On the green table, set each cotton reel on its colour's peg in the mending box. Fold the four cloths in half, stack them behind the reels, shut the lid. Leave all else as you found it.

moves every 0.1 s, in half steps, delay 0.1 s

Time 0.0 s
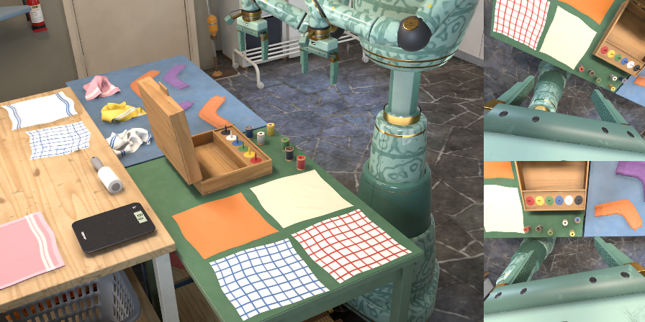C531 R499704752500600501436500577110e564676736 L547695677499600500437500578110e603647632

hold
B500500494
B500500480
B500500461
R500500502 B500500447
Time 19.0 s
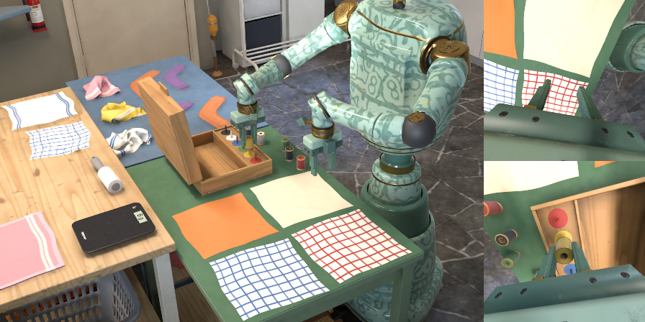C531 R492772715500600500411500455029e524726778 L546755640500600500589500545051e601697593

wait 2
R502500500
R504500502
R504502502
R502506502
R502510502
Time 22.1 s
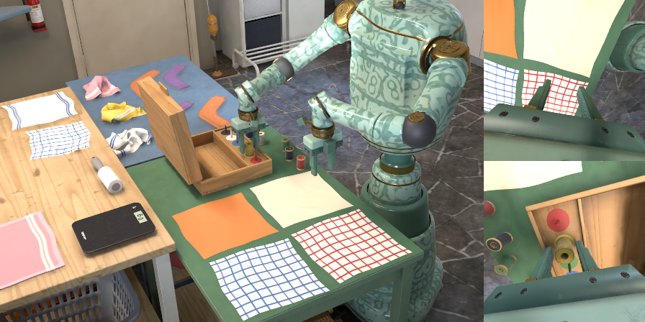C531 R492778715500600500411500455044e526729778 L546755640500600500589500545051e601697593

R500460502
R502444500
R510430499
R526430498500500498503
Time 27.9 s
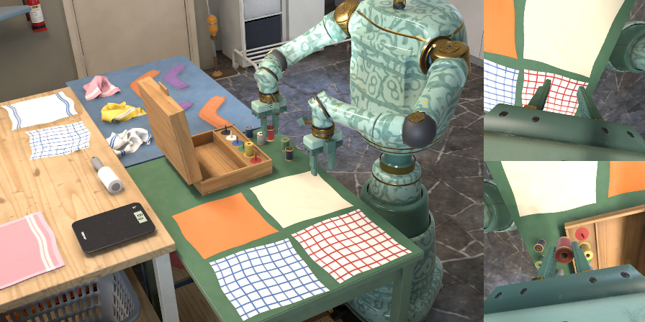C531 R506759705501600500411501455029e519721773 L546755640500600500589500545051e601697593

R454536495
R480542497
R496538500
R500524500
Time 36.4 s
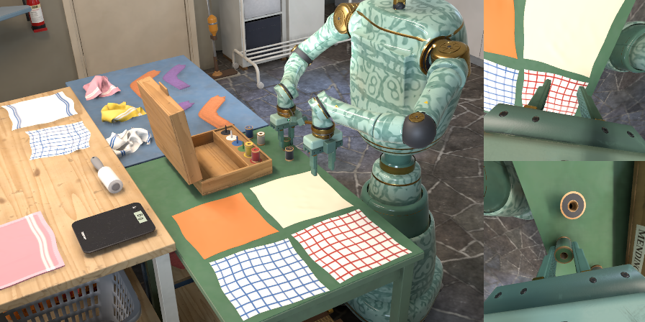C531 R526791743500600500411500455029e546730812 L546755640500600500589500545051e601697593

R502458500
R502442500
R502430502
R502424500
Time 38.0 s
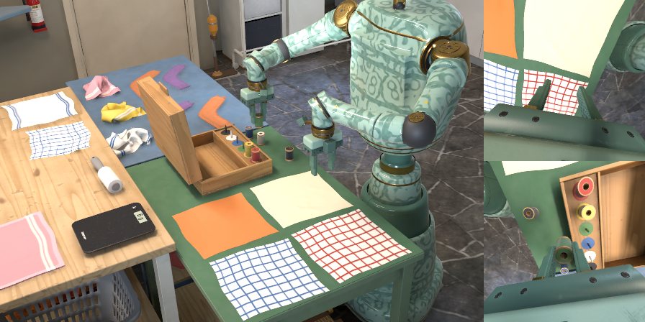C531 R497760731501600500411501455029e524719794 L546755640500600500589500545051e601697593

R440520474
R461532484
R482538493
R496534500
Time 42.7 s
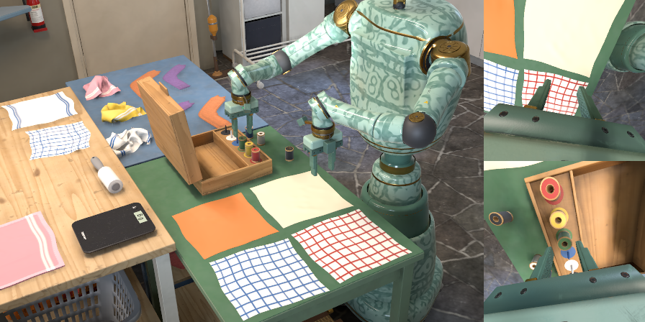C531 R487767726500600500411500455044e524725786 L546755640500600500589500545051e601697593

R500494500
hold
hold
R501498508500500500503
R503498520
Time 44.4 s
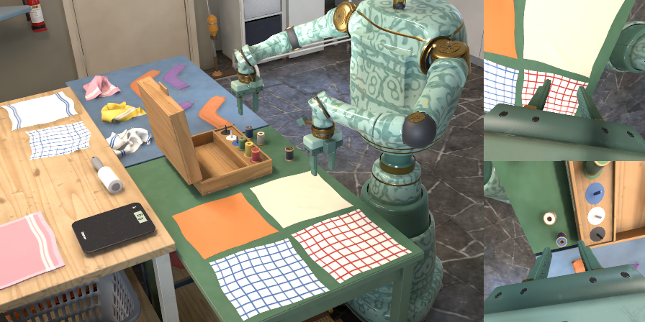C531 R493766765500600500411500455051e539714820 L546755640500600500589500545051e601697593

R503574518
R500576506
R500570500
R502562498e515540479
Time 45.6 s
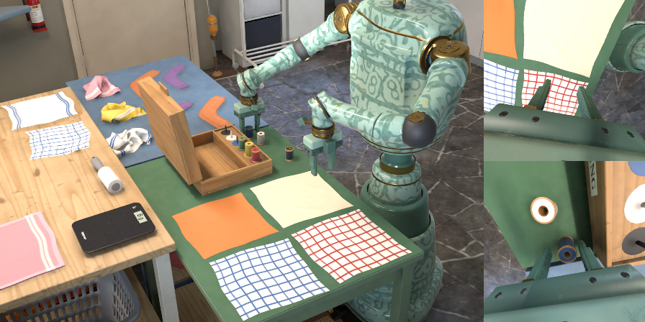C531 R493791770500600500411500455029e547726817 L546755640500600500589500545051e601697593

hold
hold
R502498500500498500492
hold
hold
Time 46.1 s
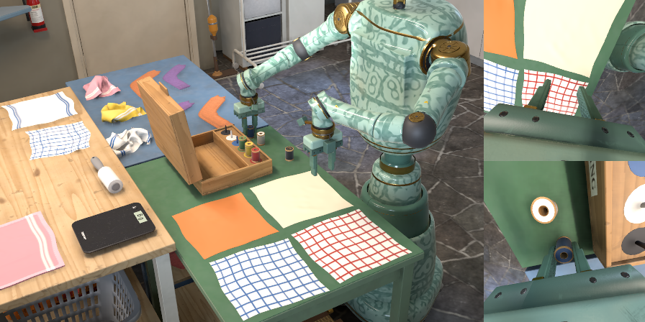C531 R493791770500600500411500454029e547726817 L546755640500600500589500545051e601697593

R500500500
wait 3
R500492500
R500484500
R502470502
R502456502
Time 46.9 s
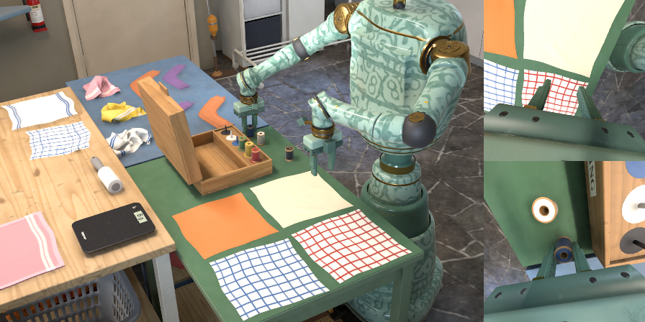C531 R493790770500600500411500454029e546725817 L546755640500600500589500545051e601697593

R502440500500502500500
R500430500
R500424500
R500422498
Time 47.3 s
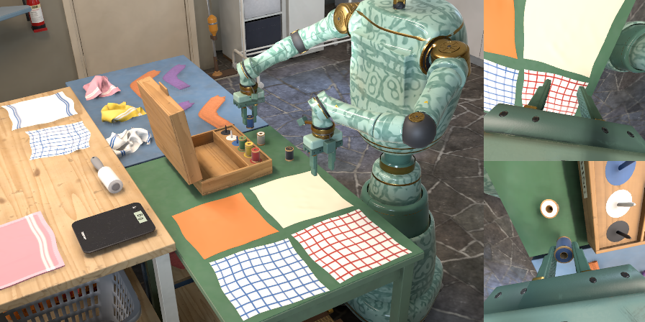C531 R493776770500600500411500455029e543716822 L546755640500600500589500545051e601697593

R499424490
R494430476
R485452455
R478474436
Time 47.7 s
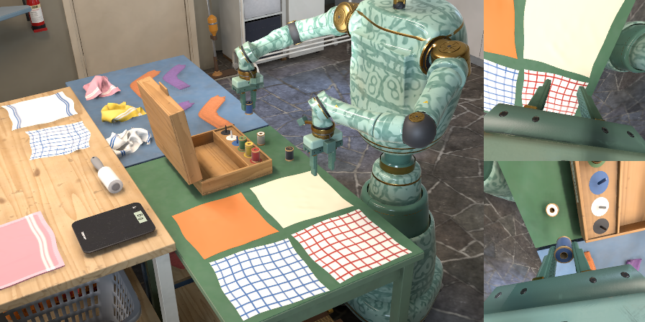C531 R492761767500600500411500455029e537711820 L546755640500600500589500545051e601697593

R475490426
R475496422e460534429
R477498422e464530428
R477500424e468524430
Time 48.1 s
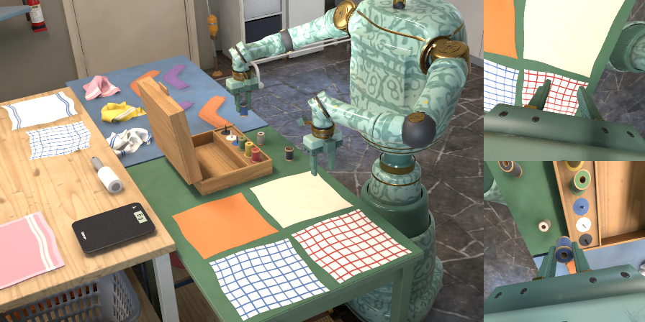C531 R487759753500600500411500455029e531715810 L546755640500600500589500545051e601697593

R476508428
R478518436
R487530459
R495538484
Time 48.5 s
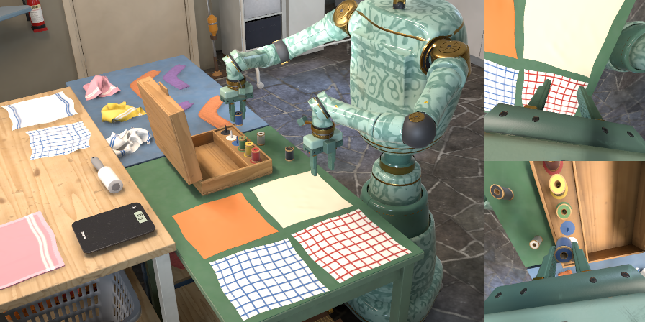C531 R482762737500600500411500455029e524721793 L546755640500600500589500545051e601697593

R500534498
R500520500
R500510500
hold
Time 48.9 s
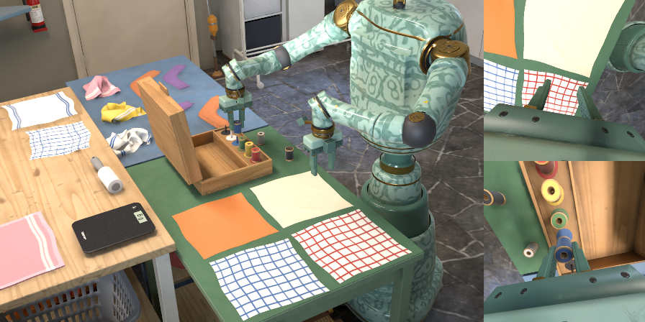C531 R482768736500600500411500455029e526724792 L546755640500600500589500545051e601697593

hold
R502498502
hold
R500502502
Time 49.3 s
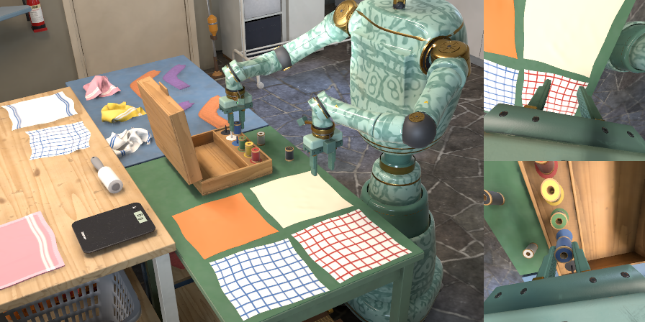C531 R482769736500600500411500455029e526724792 L546755640500600500589500545051e601697593

R498506504
R498510504
R500512502
R500512500
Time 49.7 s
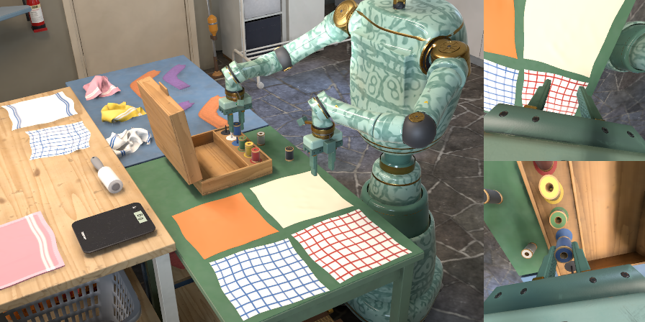C531 R481771737500600500411500455029e527725792 L546755640500600500589500545051e601697593

R500510500
R500510500
R502510500
R502510500
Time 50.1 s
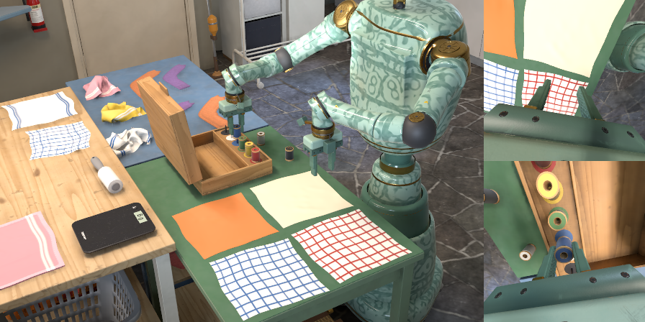C531 R481773737500600500411500455029e527726791 L546755640500600500589500545051e601697593

R500510500e506512494
R500512500
R502512500
R500510500
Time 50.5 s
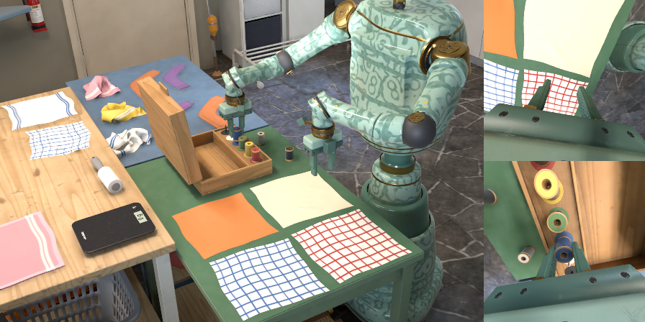C531 R481776737500600500411500455029e528728791 L546755640500600500589500545051e601697593

R500510500
R500510500
R502510500
R502510500
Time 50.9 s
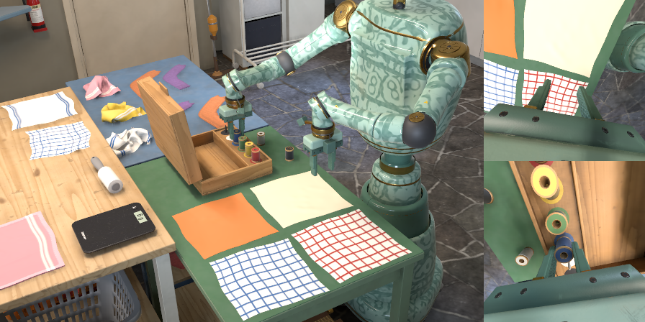C531 R481778737500600500411500455029e529729790 L546755640500600500589500545051e601697593

R500512500
R500508500
R500500500
hold
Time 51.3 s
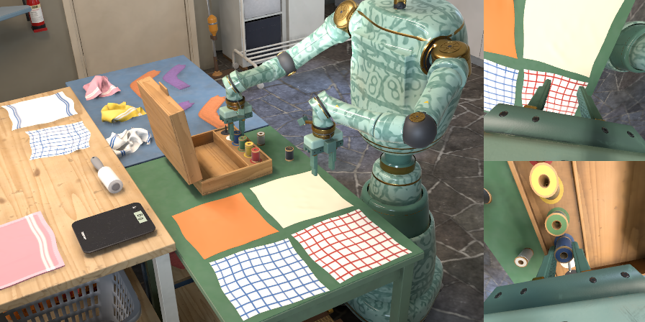C531 R481779737500600500411500455029e529729790 L546755640500600500589500545051e601697593

hold
hold
hold
hold
R502500500500500500515
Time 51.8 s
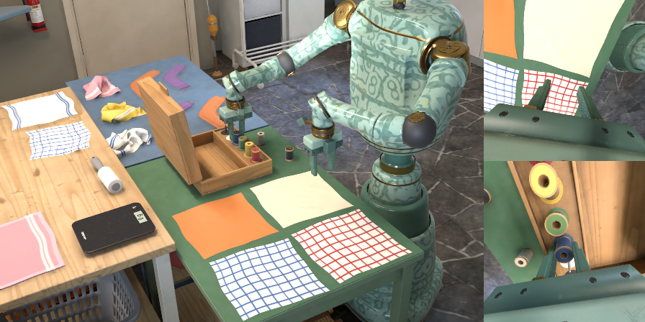C531 R481779737500600500411500455029e529729790 L546755640500600500589500545051e601697593

hold
hold
R500496500
R500486500
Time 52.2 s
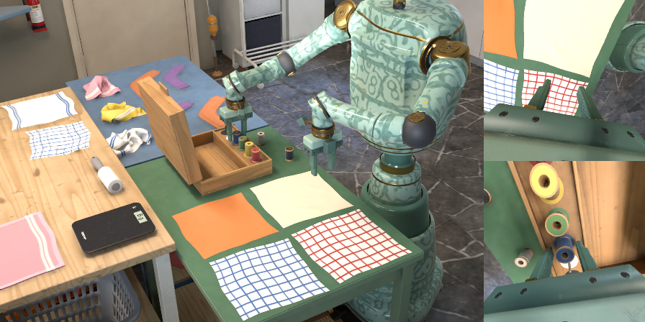C531 R481779737500600500411500455044e529729790 L546755640500600500589500545051e601697593

R500474502
R502458502
R502448500
R502452500
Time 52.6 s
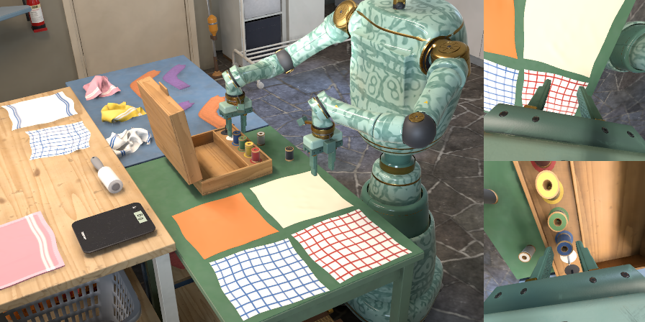C531 R481771737499600500411500455044e527725792 L546755640500600500589500545051e601697593

R500464500
R500482502
R500494500
hold
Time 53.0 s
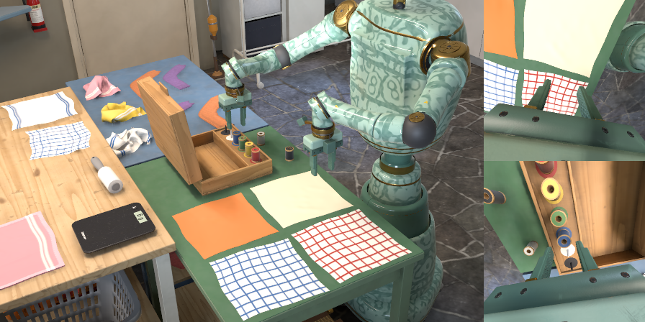C531 R481766737500600500411500455044e525723792 L546755640500600500589500545051e601697593

hold
R508498506498500498503
R517498513498500500504
R530496526500500500500
R542494537
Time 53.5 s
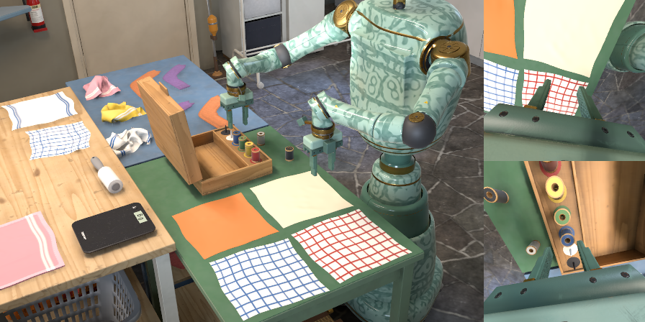C531 R484766739500600500411500455048e527722797 L546755640500600500589500545051e601697593

R553494545
R561496550500500500504e536486568
R565500554e542484569
R563512552
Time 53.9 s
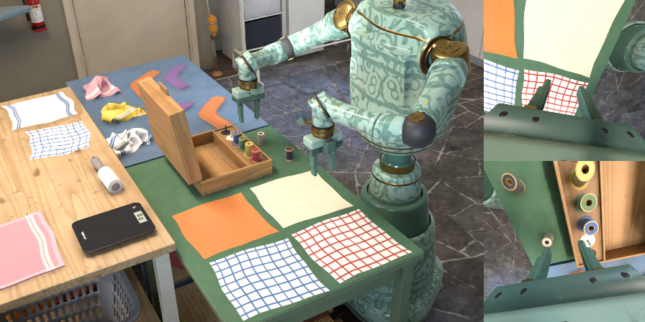C531 R495765748499600500411499455052e532720807 L546755640500600500589500545051e601697593

R549536543
R534560530
R517576515
R506580504e529544488
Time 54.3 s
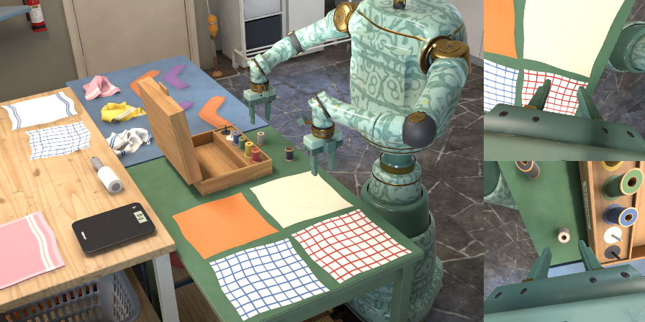C531 R504776756500600500411500455052e542721817 L546755640500600500589500545051e601697593

R500574500e525546482
R500562500
R500546500
R500528500
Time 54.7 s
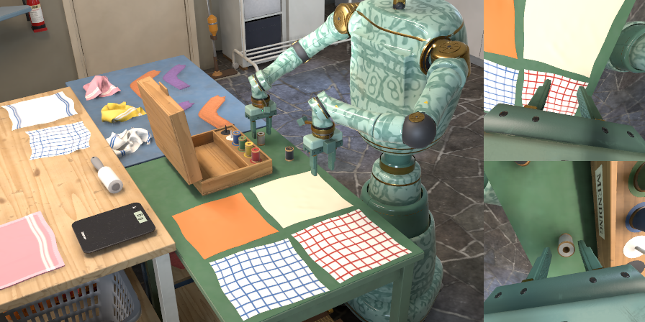C531 R504790756501600500411500455052e546728814 L546755640500600500589500545051e601697593

R500512500
hold
hold
R502498500500500500472
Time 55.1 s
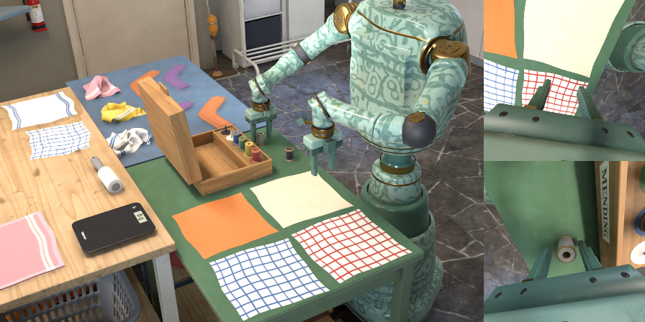C531 R504791756500600500411500455052e547729814 L546755640500600500589500545051e601697593

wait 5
R500500500500500500490
hold
hold
hold
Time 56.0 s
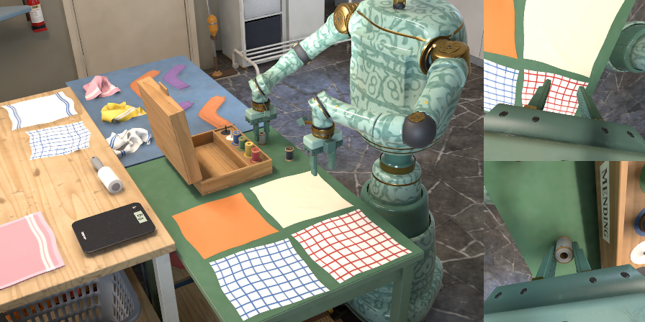C531 R504791756500600500411500455030e547729814 L546755640500600500589500545051e601697593

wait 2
R500492500
R500484500
R500470500
R502456502
R502438502
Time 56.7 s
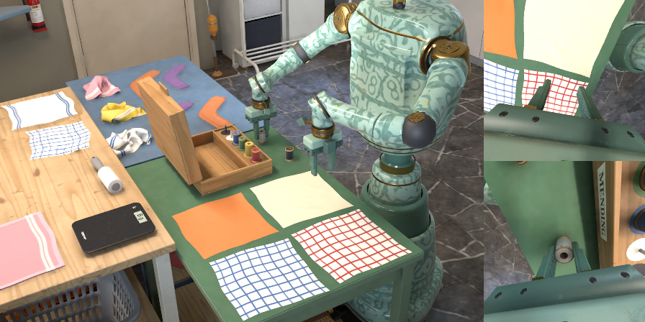C531 R504787756500600500411500455030e545726815 L546755640500600500589500545051e601697593

R502426500
R500420500
R498418500e477462511
R486422495
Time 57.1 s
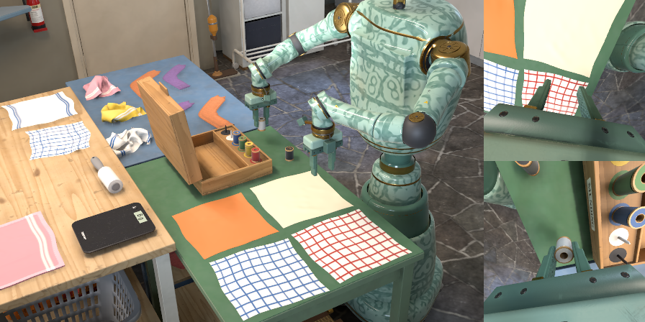C531 R504772756500600500411500455030e540718818 L546755640500600500589500545051e601697593

R471432490
R449456483
R431478478
R425494475
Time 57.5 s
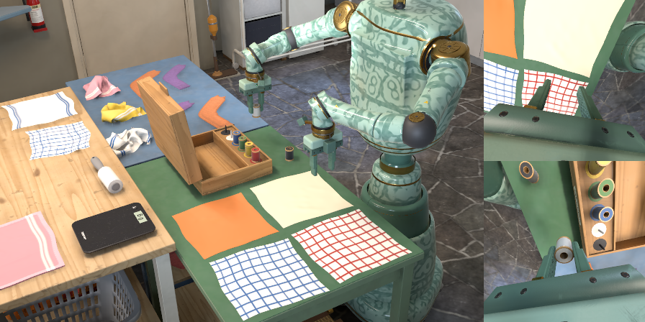C531 R496760754500600500411500455030e533715813 L546755640500600500589500545051e601697593

R423498475
R425508477e472524438
R431518480e480526439
R457532485
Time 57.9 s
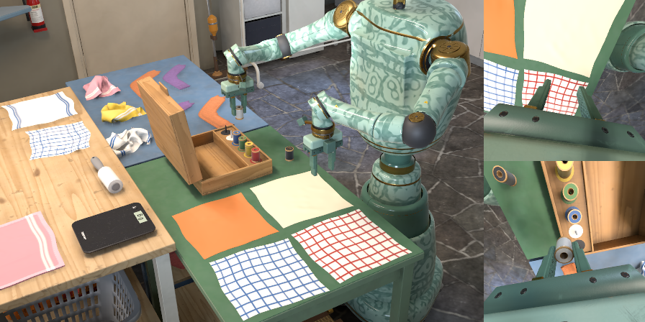C531 R482760749501600500411501455030e527718803 L546755640500600500589500545051e601697593

R480540493
R496536500
R500522502
R500510502
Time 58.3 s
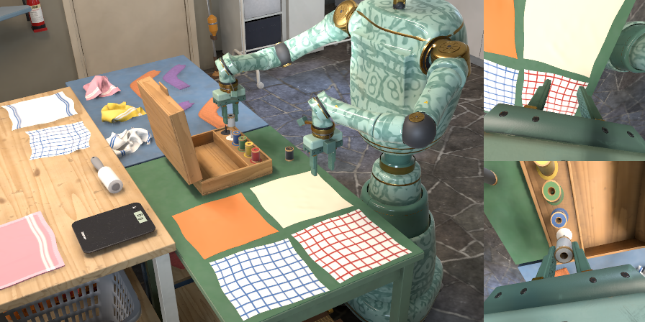C531 R476767747500600500411500455030e527723797 L546755640500600500589500545051e601697593

hold
hold
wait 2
R502500500
R502504498
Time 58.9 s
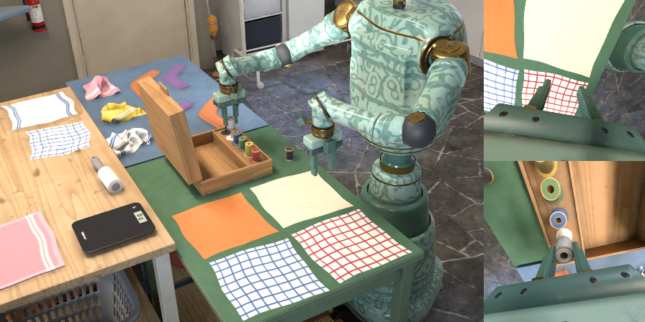C531 R476769747500600500411500455030e528723797 L546755640500600500589500545051e601697593

R502508496
R500510498
R500510500
R500510500
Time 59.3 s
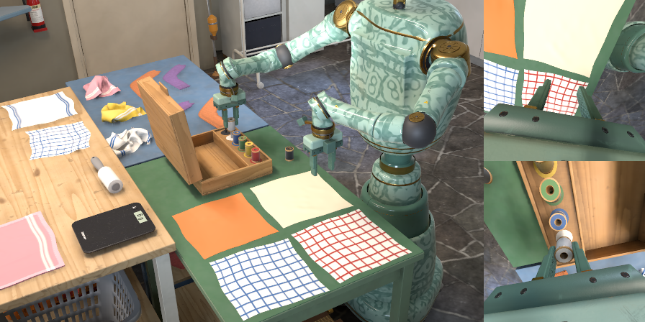C531 R476771747500600500411500455030e528724796 L546755640500600500589500545051e601697593

R502510500
R502512500
R500512500
R500512500
